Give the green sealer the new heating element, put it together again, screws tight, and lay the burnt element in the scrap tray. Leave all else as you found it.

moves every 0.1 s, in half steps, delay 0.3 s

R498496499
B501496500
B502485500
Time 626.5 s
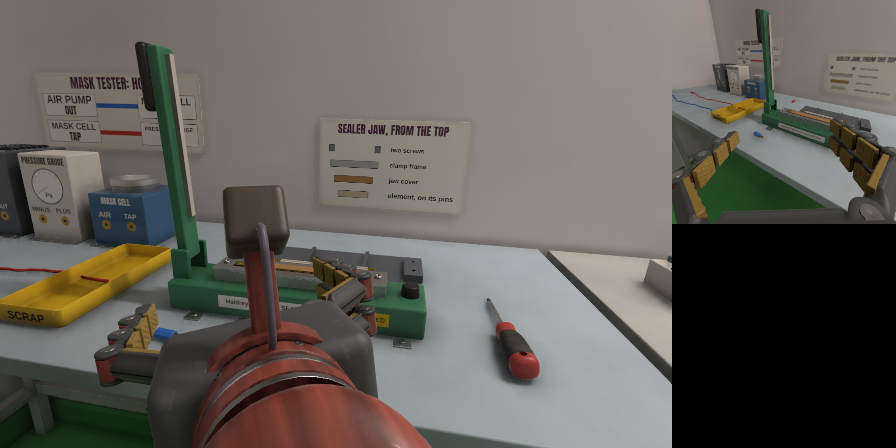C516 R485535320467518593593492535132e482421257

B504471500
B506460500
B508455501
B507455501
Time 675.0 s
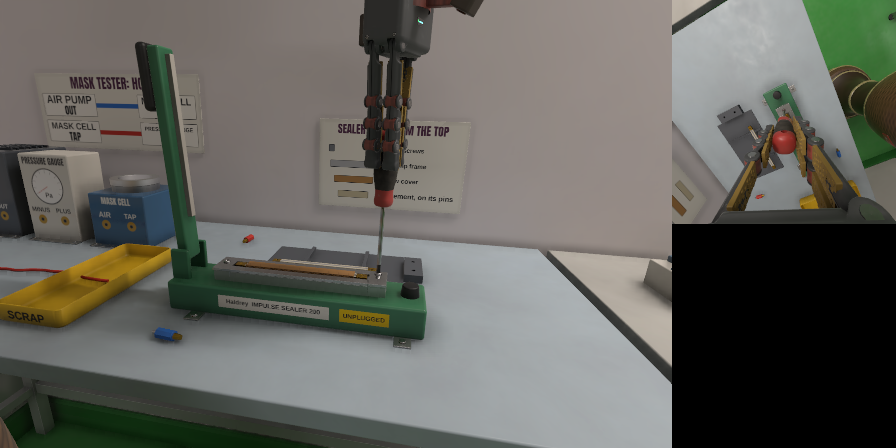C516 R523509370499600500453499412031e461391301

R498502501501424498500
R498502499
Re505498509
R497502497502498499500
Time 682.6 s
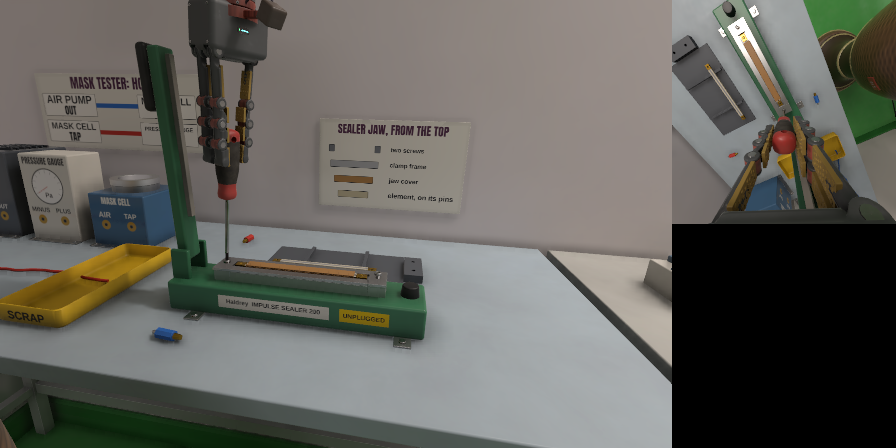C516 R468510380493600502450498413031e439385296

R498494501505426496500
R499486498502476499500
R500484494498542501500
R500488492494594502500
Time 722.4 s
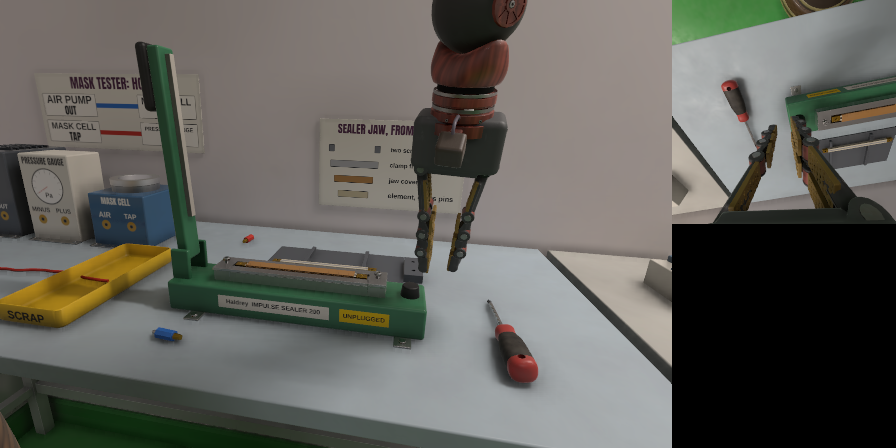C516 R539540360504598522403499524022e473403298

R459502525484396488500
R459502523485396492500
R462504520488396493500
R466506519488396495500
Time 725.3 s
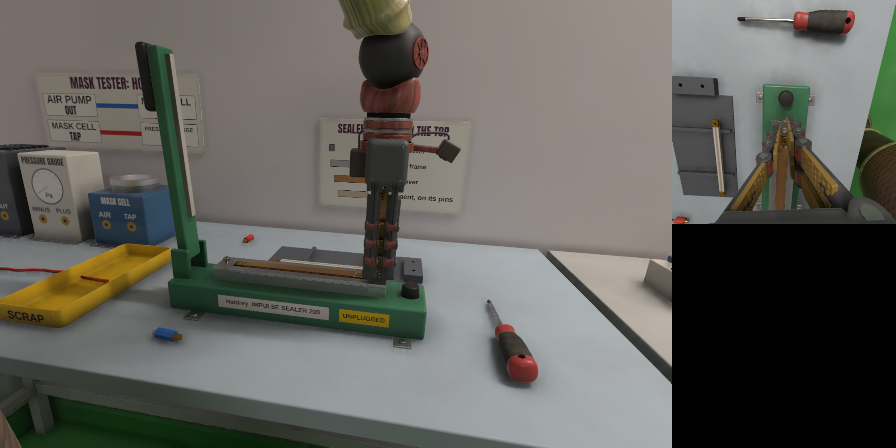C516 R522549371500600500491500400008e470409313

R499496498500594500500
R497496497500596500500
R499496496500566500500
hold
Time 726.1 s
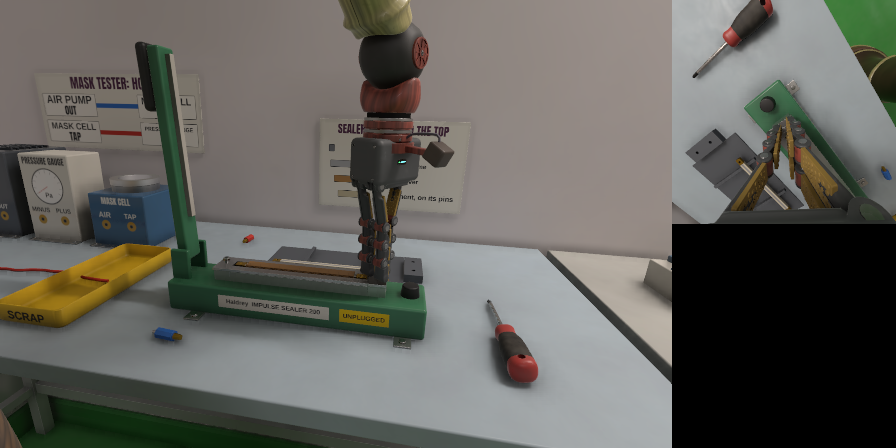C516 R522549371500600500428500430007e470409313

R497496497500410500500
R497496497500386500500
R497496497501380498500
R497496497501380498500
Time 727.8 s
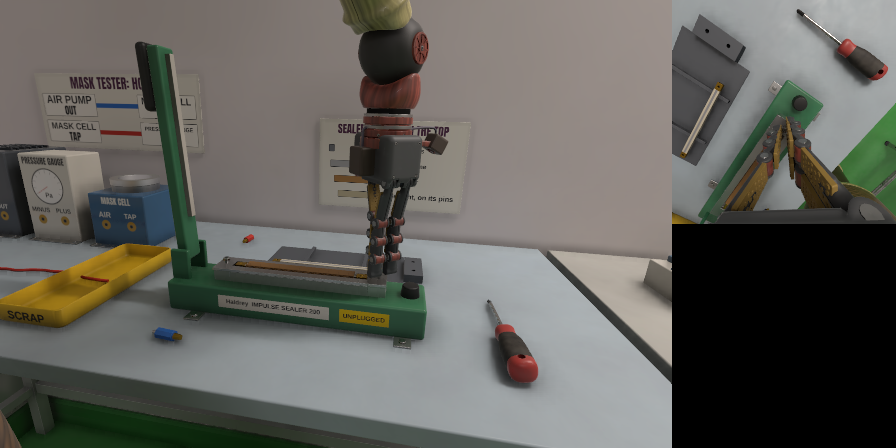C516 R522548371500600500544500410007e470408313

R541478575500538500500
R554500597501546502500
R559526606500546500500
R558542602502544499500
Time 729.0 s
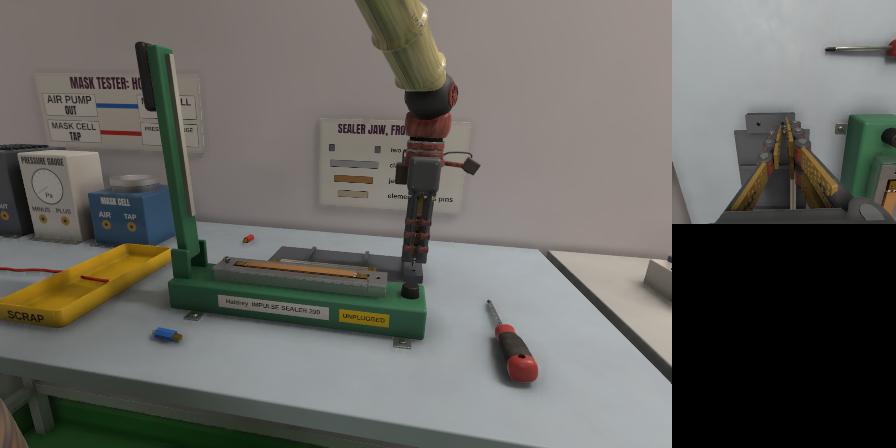C516 R544559409499600499483499401007e486438338

hold
hold
hold
hold
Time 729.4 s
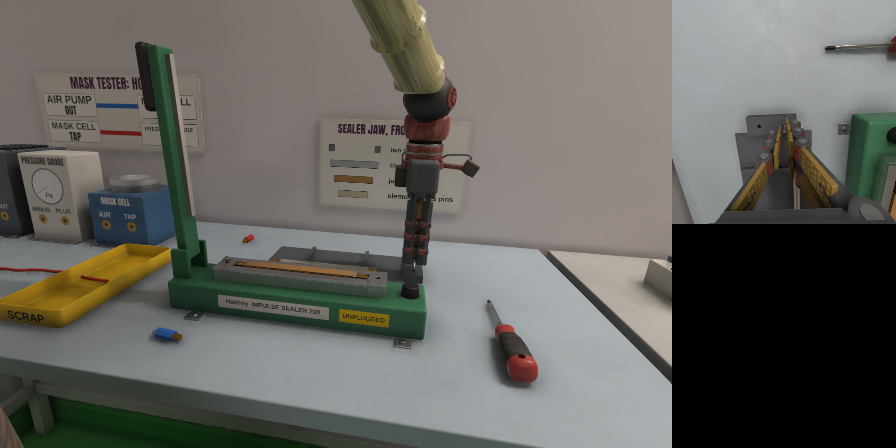C516 R544559409500600500481500402007e486438338

hold
R498500499
R498502499
R497504497
R497502497
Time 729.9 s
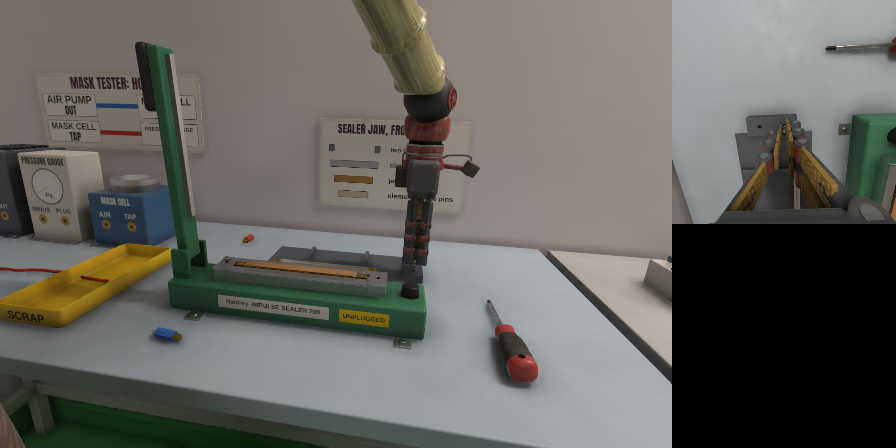C516 R544559409500600500481500402007e486438338

R497504497
R498506499
hold
R499500498
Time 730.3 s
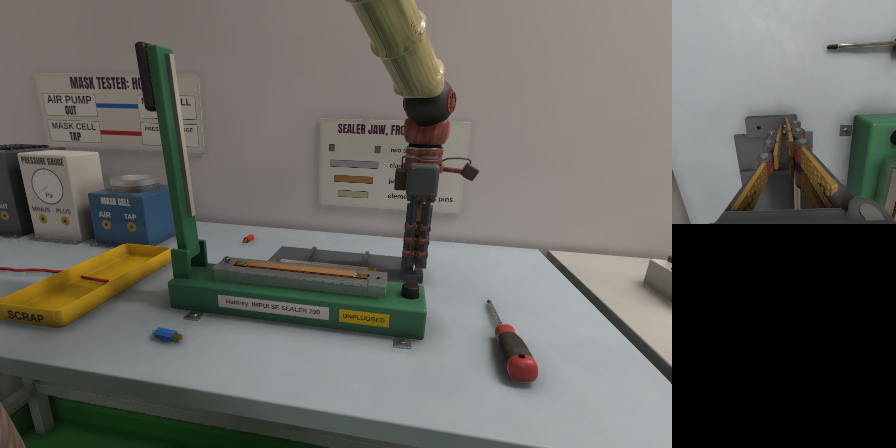C516 R544561409500600500481500402007e486439338

hold
hold
R497498497
R498502499500500500512
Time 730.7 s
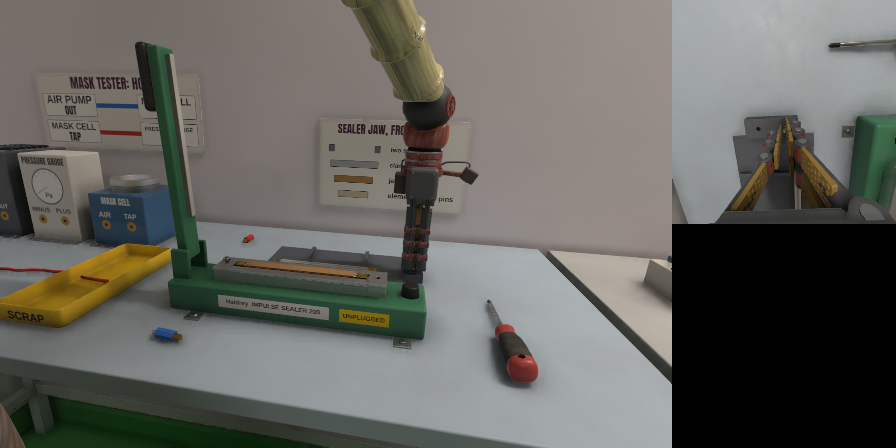C516 R544562410500600500481500402007e486440338

hold
hold
hold
hold
hold
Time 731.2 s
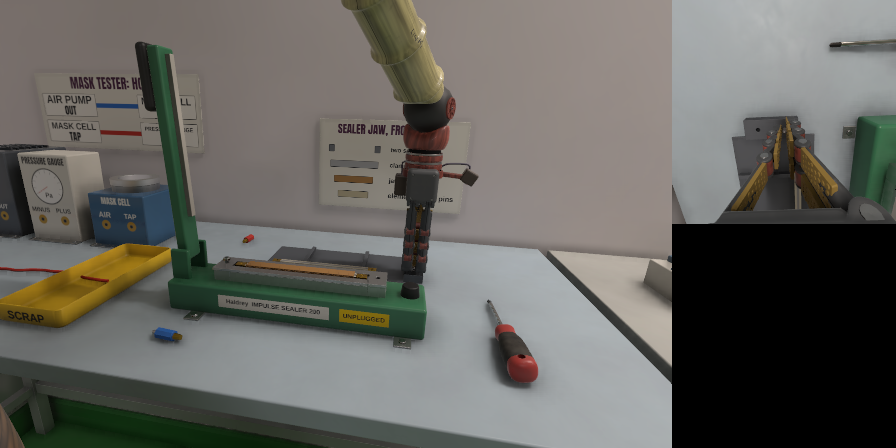C516 R544563410500600500481500402008e487441339

hold
hold
R499490498
R497482497502500499503
R485464492512500492500
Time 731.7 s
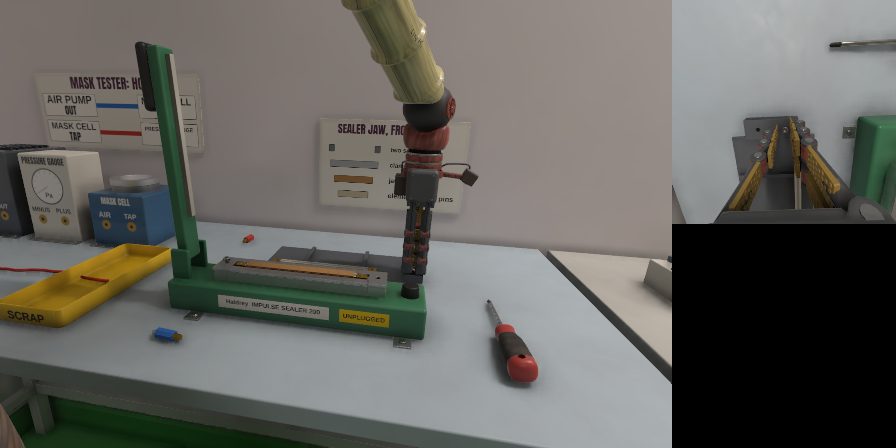C516 R544563410500600500481500402019e486441339

R469448486523500487500
R448434480530500481500
R431430473534500480500
R416434469534498481500
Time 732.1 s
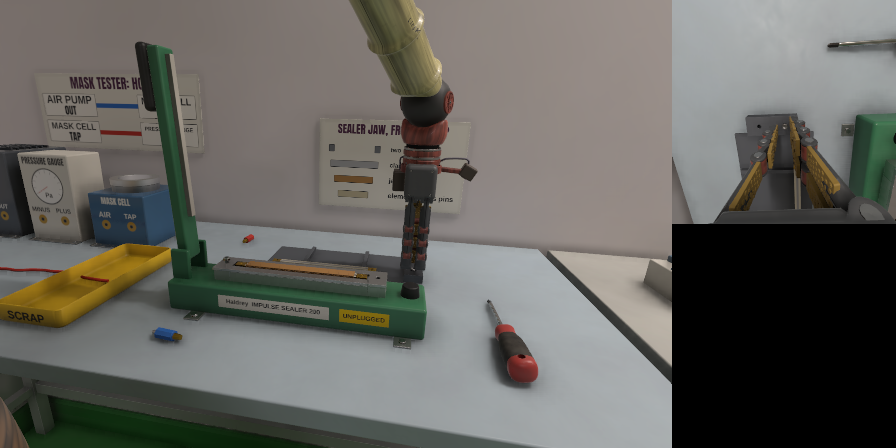C516 R543559409503600505481505402020e485437337

R406438465530496487500
R397448464523494493500
R390456462516494497500
R385468459507494504500
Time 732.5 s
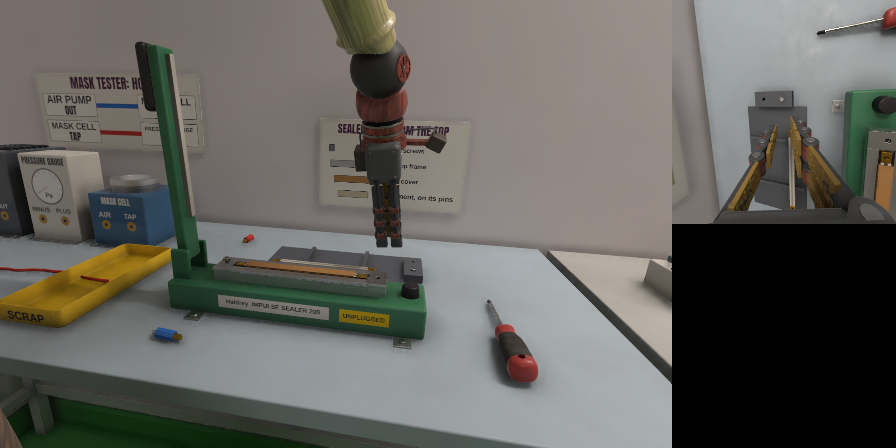C516 R528546404516594528485531406022e470415322

R381478458499492511500
R380488461490492516500
R380496461482492518500
R382504462477492520500
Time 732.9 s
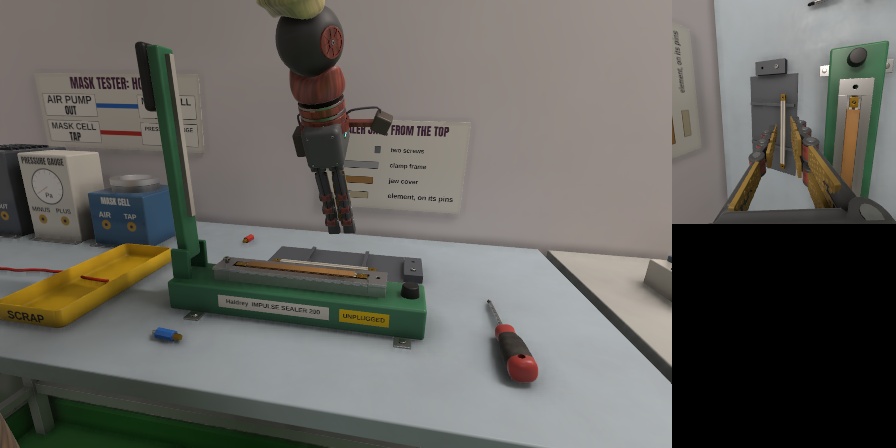C516 R506538396516591539489540409022e455403308

R384512462471494521500
R390518462463494522500
R402520465460494520500
R432520474467494514500
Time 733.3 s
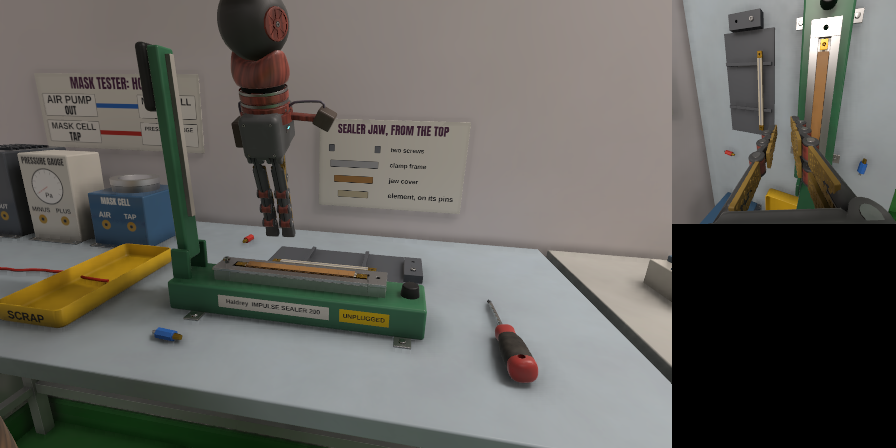C516 R482539388504596528490528405022e447397303

R462518484478496509500
R488510493489498505500
R497500497
hold
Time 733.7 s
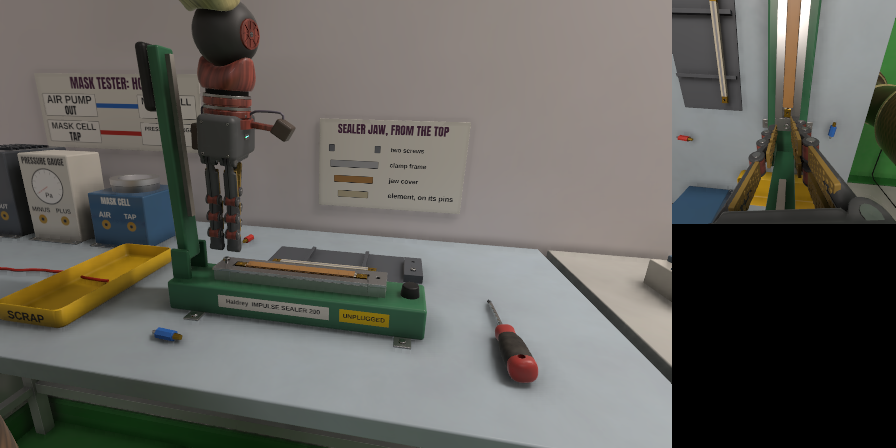C516 R464543382493600504491504400022e444398310

hold
hold
R500498500
hold
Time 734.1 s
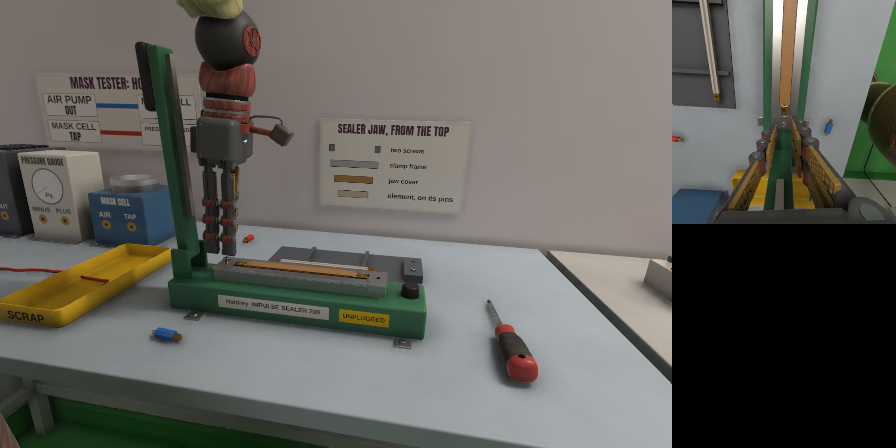C516 R464544382492600502492501400022e444399312

hold
R501506498
R501514498
R502520499
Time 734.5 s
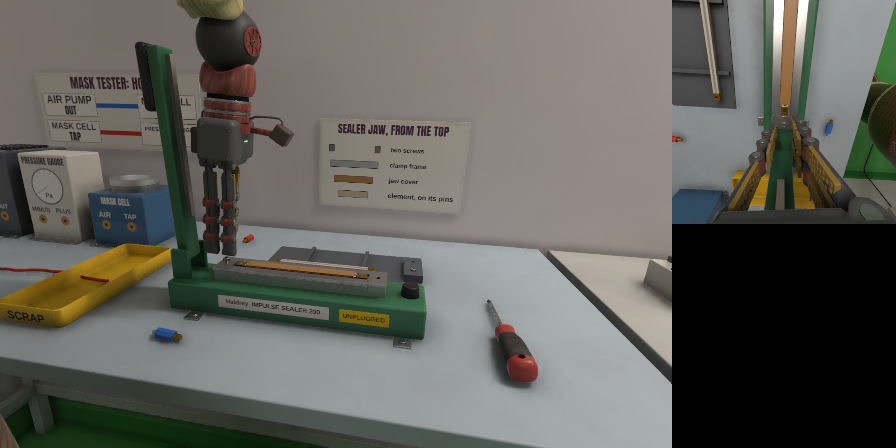C516 R464544382492600502492501400022e444399313

R502516499
R499510498
R499504498500500500478
hold
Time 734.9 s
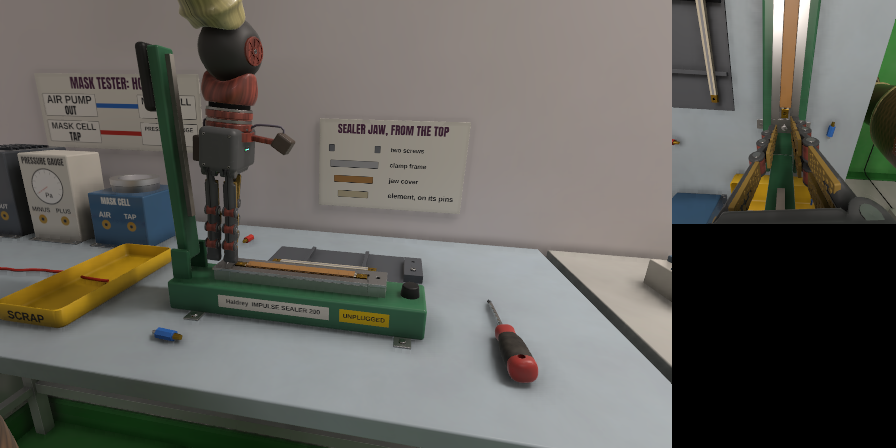C516 R464547382491600501492501400022e445401314

hold
hold
hold
hold
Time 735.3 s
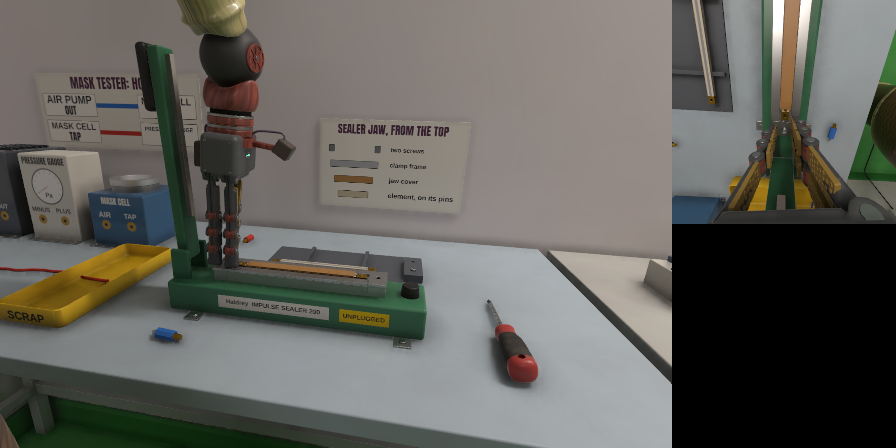C516 R464549382491600501492501400022e445402315

hold
hold
hold
hold
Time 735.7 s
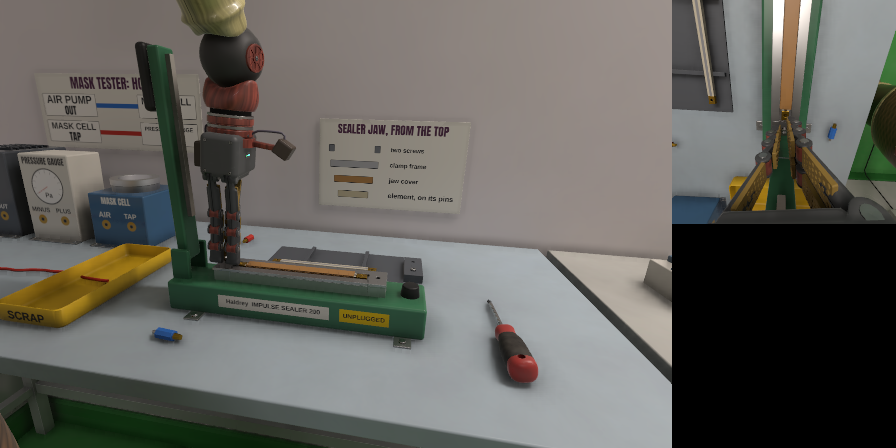C516 R464549382491600501492501400009e445402315

R499496498500506500500
R499496498498538501500
R499496498494572502500
R501496498492594502500
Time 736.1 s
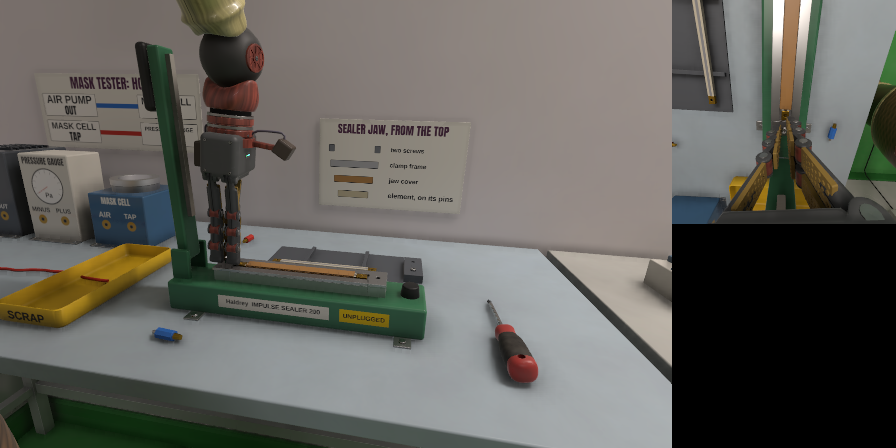C516 R464549382491600501491501400008e445402315

R501496498490596503500
R501498498494566502500
hold
hold
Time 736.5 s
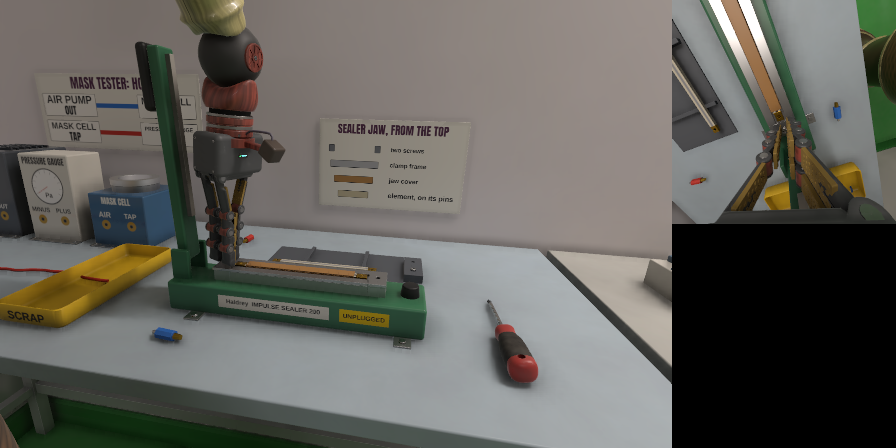C516 R464549382492600502444497417008e445401315

hold
R499498498504454501500
R499498498508406500500
R499498498510382497500
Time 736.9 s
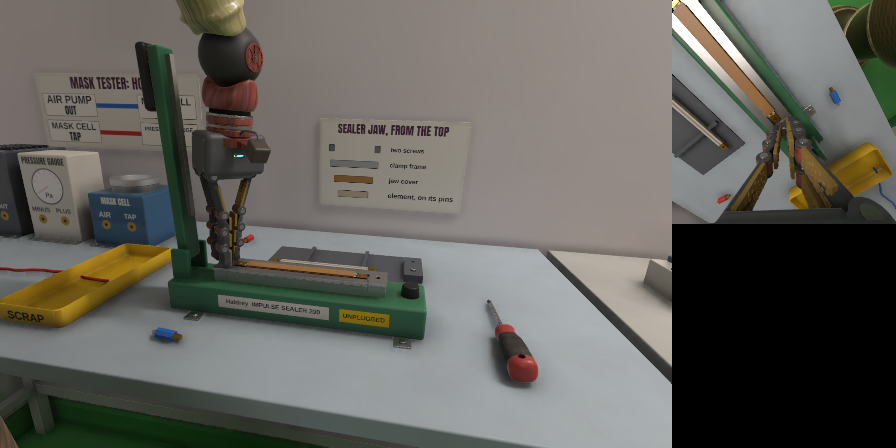C516 R464549382492600502428495430008e445401316

R499496498511382497500
R499496496511382497500
R501496496511390497500
R501492496508428498500
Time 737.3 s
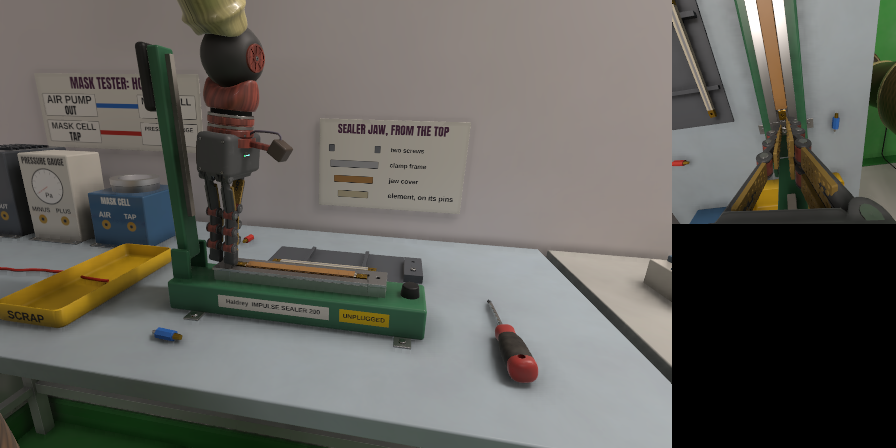C516 R464549382491600501482500402008e445402316

R501488498502470499500
hold
R499494498
hold
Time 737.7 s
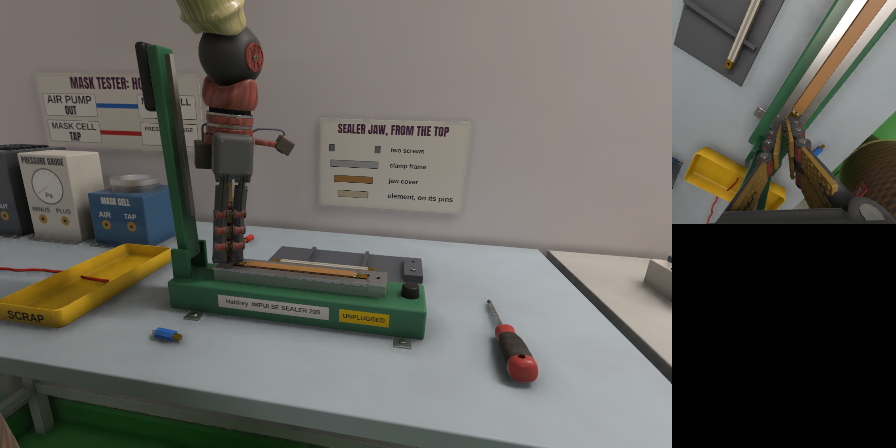C516 R464548382491600502543506410007e445402315

hold
R499490498
R502482499502502499500
R516474506511514497500
R536470514523526493500
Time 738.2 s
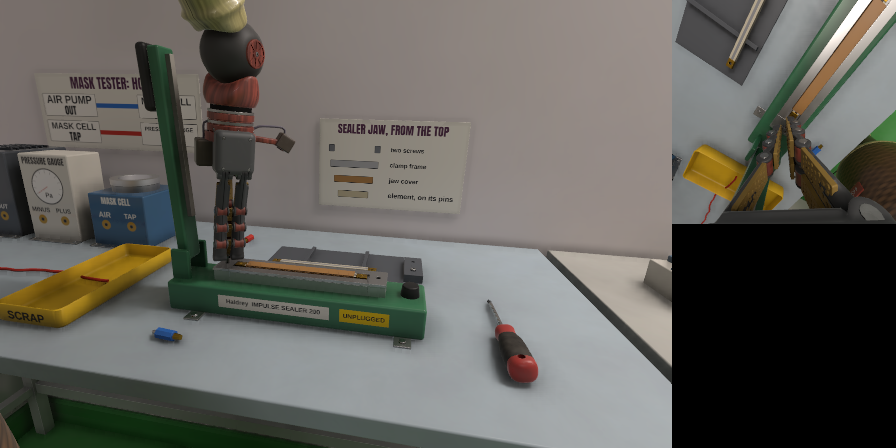C516 R464548382491600501544505410007e445401314

R562466525533534490500
R582468536536538489500
R597470544536540489500
R604474546534538490500
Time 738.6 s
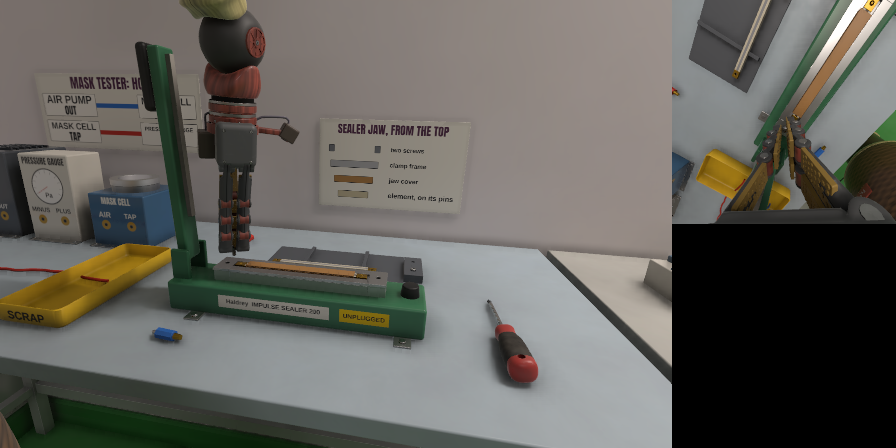C516 R468544384494599510536511407007e445399310

R609478549531536491500
R610484548525534494500
R613492550518530497500
R613502550512526498500
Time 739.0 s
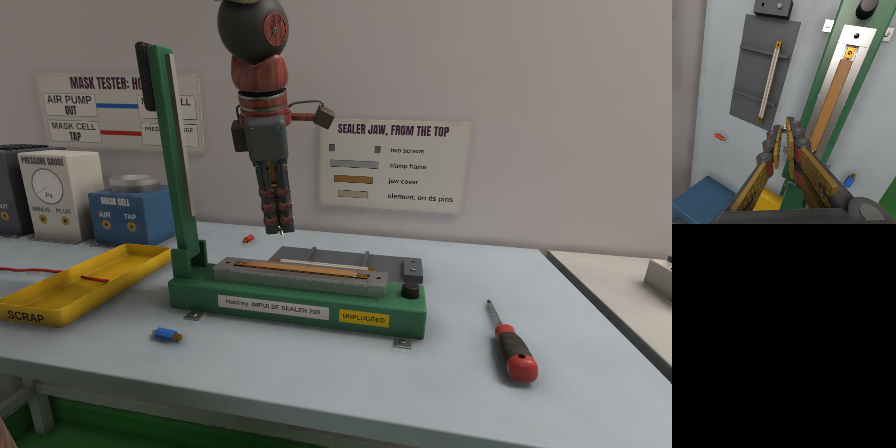C516 R486538392506594534512533406007e447398304

R609514551502520499500
R605522550494514500500
R600532549484510503500
R595542545477506507500
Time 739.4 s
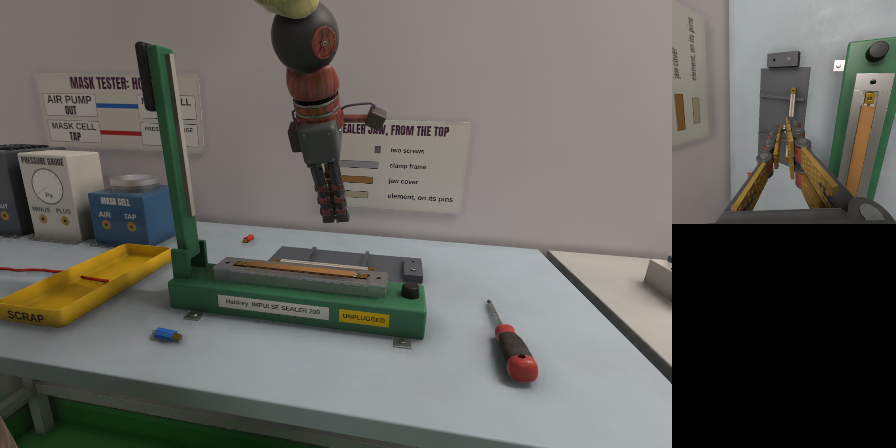C516 R509537403516589543493545411007e456404309

R585548539470502511500
R575550534467500514500
R558546527469502514500
R546540520471502515500
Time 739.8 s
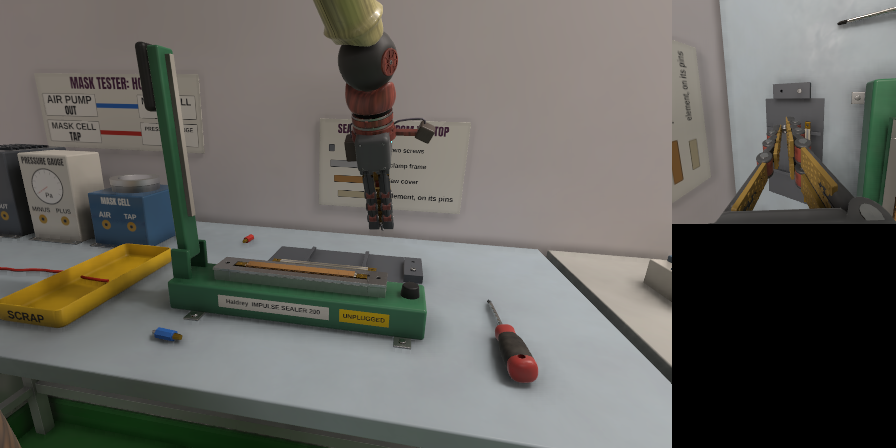C516 R530544413516593533485535407007e470414324

R531534514475500514500
R519528507480500510500
R507522502489500505500
R499508498
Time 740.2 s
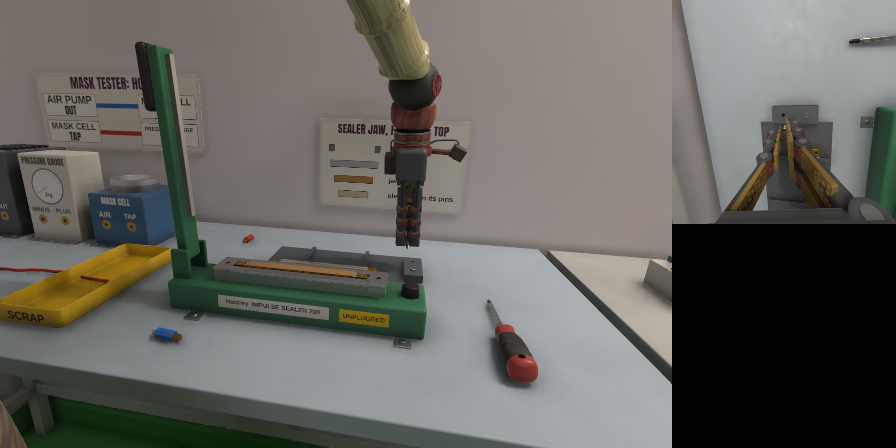C516 R543554419505599510482511402007e483434338

Re498554499
Re496550499
Re498554499
Re498554499
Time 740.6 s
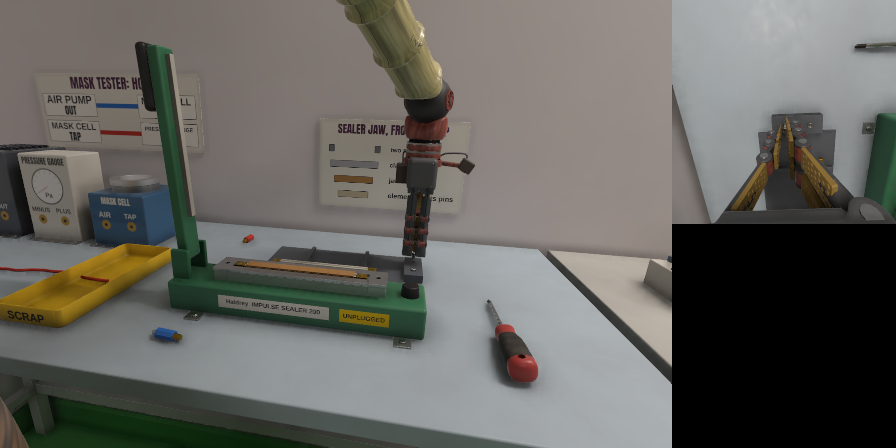C516 R546559421500600500481500402007e487446344

Re498552499
Re496550499
Re496548499
Re496550499
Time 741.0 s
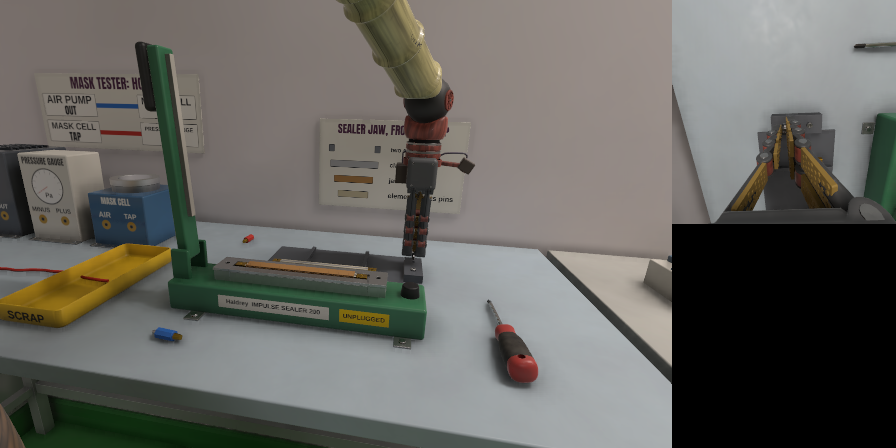C516 R546559420500600500481500402007e487446344

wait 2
R499498498
R499500496
R499502496
R497502497
R497504497
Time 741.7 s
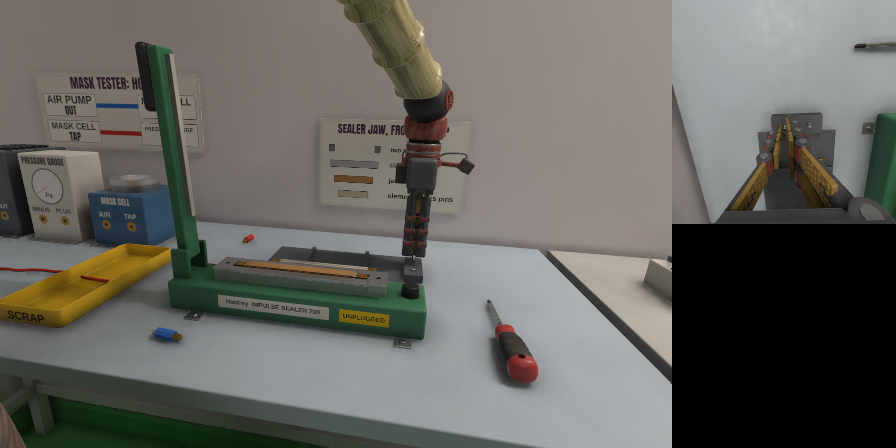C516 R546559420500600500482500402007e487446344

R497508497
hold
hold
hold
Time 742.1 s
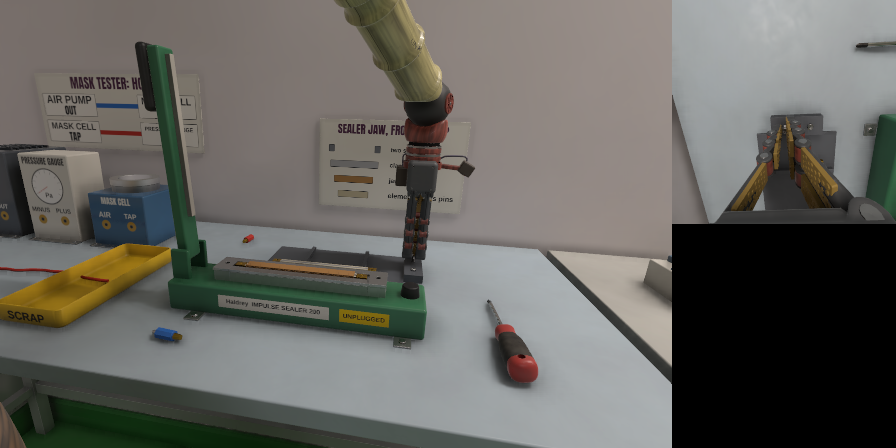C516 R546561420500600500481500402007e488447344

hold
hold
hold
hold
hold
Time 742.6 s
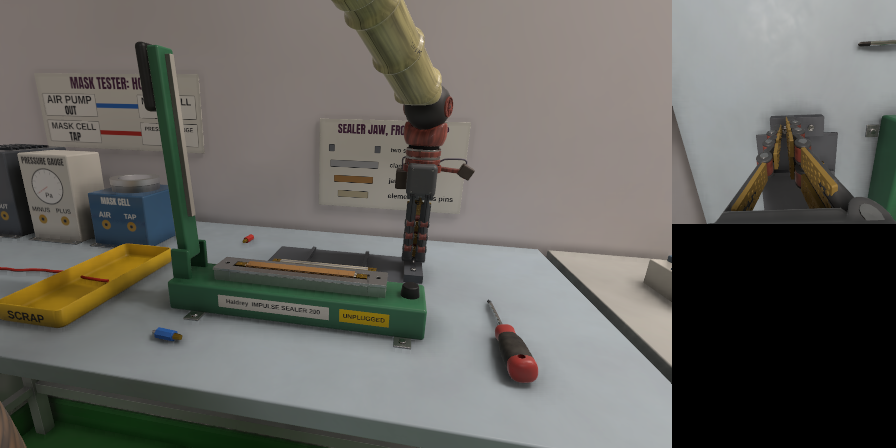C516 R546562420500600501482500402007e488447344

R498498499
R498502499500500500512
hold
hold
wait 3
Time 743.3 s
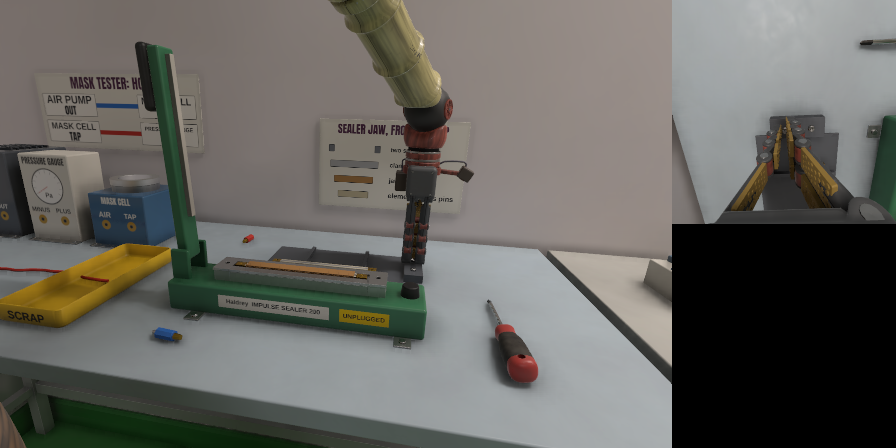C516 R546563420500600500481500402009e488448344

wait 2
R499490496
R497480497501500498540
R491466492508500493540
R481454487517500487540
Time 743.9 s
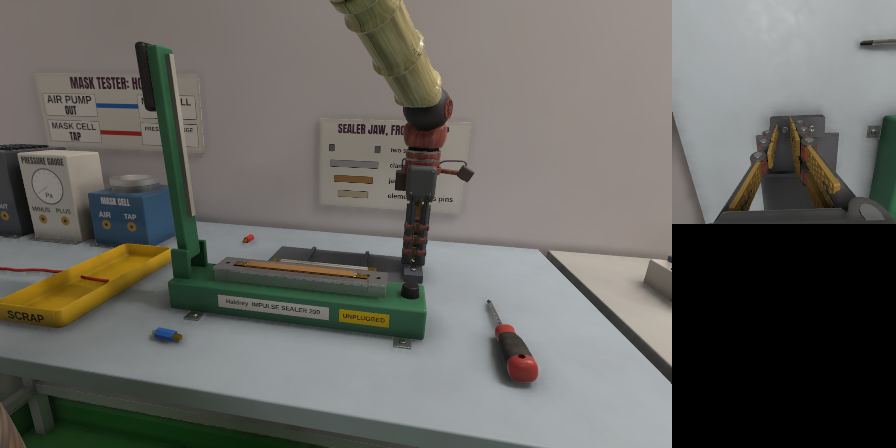C516 R546563420500600500482500402019e488448344

R470448476525500480540
R459446468532500476540
R448450459534500475536
R443450455533500478500
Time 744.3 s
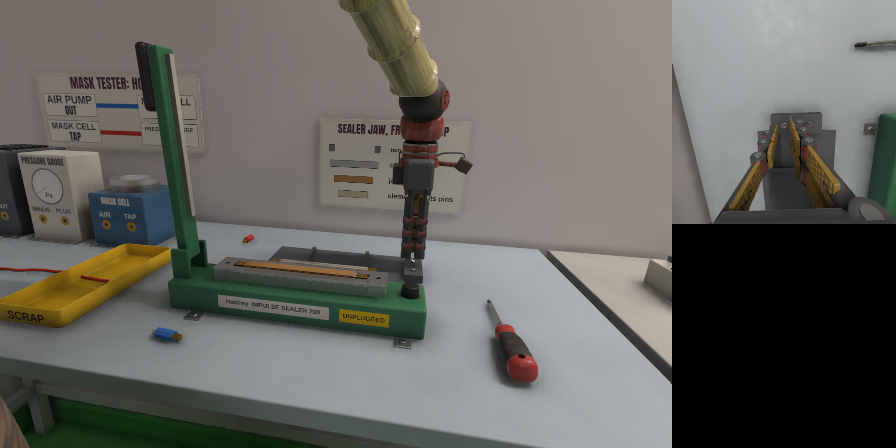C516 R545558419504600506482507402021e485439341

R434450447528500481500
R425448439525500484500
R415452432516500491500
R411458426506500498500
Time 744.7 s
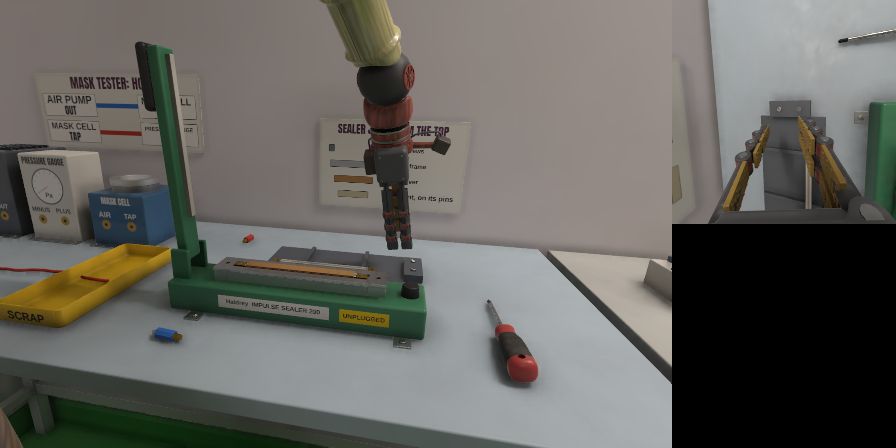C516 R535548412521593529485532407052e472417326

R411468424492500509500
R411480424480498516500
R416492429470498524500
R422500436462500528500
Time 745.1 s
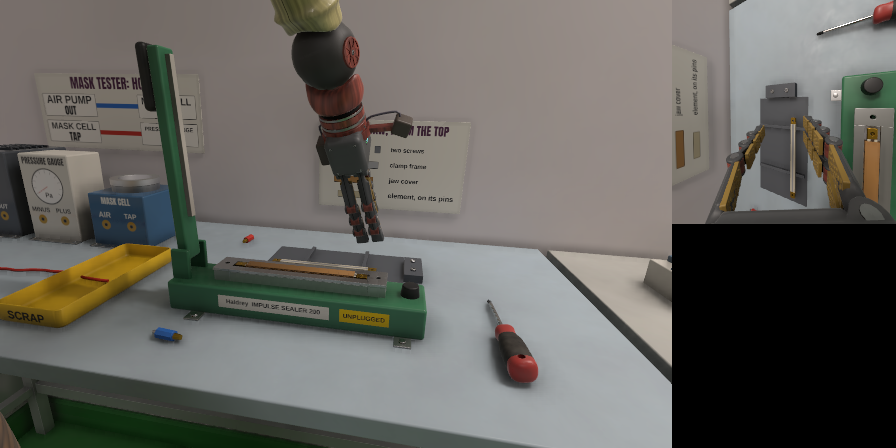C516 R519539399528587541488545412062e458403310

R433510443457500530500
R443522450456500528500
R462528465465500523500
R480530481477500515500
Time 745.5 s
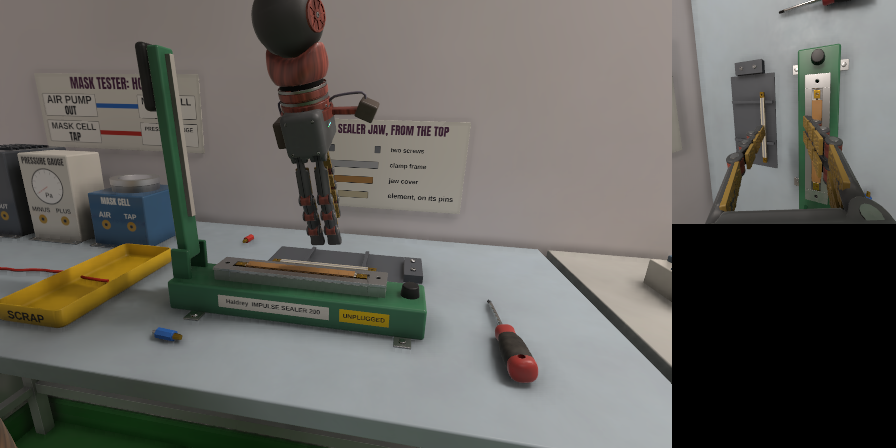C516 R501537384516596525484527405062e451397304

R491520492
hold
hold
hold
